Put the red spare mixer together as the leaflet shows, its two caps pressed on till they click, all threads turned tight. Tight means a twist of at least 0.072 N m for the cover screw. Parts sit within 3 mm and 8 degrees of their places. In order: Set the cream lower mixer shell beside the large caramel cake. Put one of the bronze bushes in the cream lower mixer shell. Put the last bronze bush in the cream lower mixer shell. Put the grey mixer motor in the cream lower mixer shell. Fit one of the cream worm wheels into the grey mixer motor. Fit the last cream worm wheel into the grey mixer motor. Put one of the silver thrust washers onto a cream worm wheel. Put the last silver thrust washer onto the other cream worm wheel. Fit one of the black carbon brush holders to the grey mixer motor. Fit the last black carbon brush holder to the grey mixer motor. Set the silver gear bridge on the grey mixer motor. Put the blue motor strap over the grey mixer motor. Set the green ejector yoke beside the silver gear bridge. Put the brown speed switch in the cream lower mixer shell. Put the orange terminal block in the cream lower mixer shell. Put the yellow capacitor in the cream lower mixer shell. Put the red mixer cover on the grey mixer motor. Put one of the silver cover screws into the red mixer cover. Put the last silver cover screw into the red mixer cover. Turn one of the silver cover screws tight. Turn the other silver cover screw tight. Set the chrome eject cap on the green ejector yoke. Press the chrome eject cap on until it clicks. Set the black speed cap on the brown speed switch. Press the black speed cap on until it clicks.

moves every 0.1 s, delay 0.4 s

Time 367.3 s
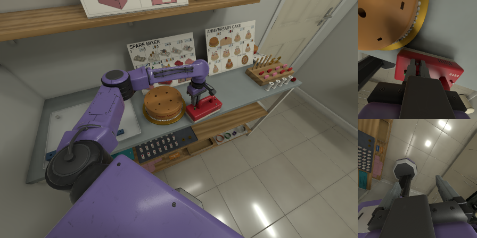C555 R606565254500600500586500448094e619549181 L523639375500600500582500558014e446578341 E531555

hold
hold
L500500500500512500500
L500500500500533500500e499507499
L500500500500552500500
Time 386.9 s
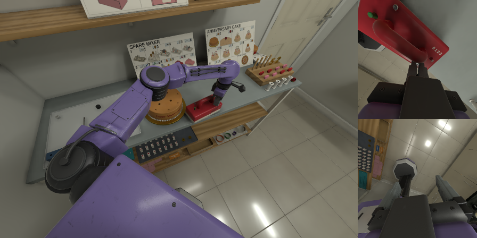C555 R606566254500600500586500448094e619549181 L553639374500600500553500585008e480570335 E531555

L500500500500553500500
L500500500500564500500
L500500500500568500500e498510500
L500500500500570500500
L500500500500570500500
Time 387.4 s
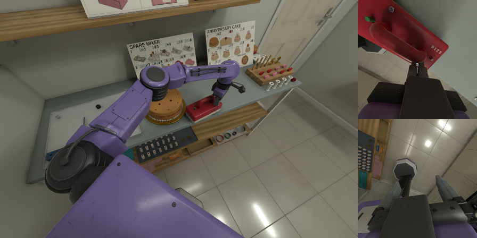C555 R606566254500600500586500448094e619549181 L553639374500600500563500577007e480571335 E531555

L500500500500570500500e498509500
L500500500500570500500
L500500500500571500500
L500500500500571500500e501509500
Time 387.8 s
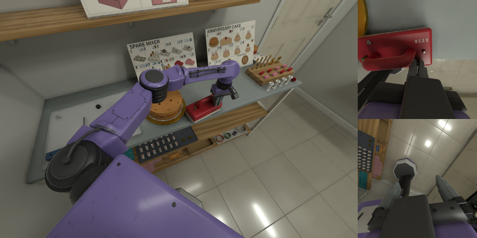C555 R606565254500600500586500448094e619549181 L553639374500600500597500523007e479574336 E531555

L500500500500570500500
L500500500500570500500
L500500500500570500500e500510499
L500500500500570500500
